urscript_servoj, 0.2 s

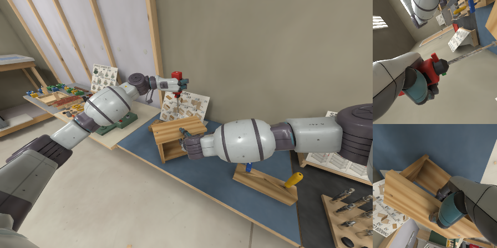R joints 114 15 -115 108 20 -47 -92, 719 228 967, 74 67 1, 2 -1 -100, 11, tips 22 40 153, 32 72 154, 7 72 154. L joints 73 53 -36 92 -41 42 35, 856 239 1220, 89 -45 -5, 44 89 -16, 0, tips 13 -56 140, 27 -38 131, 8 -43 97. Torso joints 473. Base. Head 18 37. Camera 203 27 1448, 76 25 -60, 31 -95 0
servoj([1.9881, 0.2693, -2.0064, 1.8851, 0.3577, -0.8205, -1.5981]) # right
rq_move(231) # right
set_thumb([0.022, 0.040, 0.153]) # right
set_index([0.032, 0.072, 0.154]) # right
set_middle([0.007, 0.072, 0.154]) # right
servoj([1.2771, 0.9288, -0.6203, 1.6110, -0.7193, 0.7293, 0.6074]) # left
rq_move(255) # left
set_thumb([0.013, -0.056, 0.140]) # left
set_index([0.027, -0.038, 0.131]) # left
set_middle([0.008, -0.043, 0.097]) # left
set_torso([0.473])
set_base([0.000, 0.000, 0.0000])
set_head([0.3177, 0.6448])

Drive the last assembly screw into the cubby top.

servoj([1.9865, 0.2692, -2.0050, 1.8846, 0.3547, -0.8210, -1.5965]) # right
rq_move(255) # right
set_thumb([0.031, 0.078, 0.136]) # right
set_index([0.029, 0.045, 0.141]) # right
set_middle([0.007, 0.062, 0.150]) # right
servoj([1.2587, 0.9122, -0.6239, 1.6309, -0.7038, 0.7576, 0.5934]) # left
set_thumb([0.017, -0.075, 0.133]) # left
set_index([0.027, -0.035, 0.128]) # left
set_middle([0.009, -0.039, 0.093]) # left
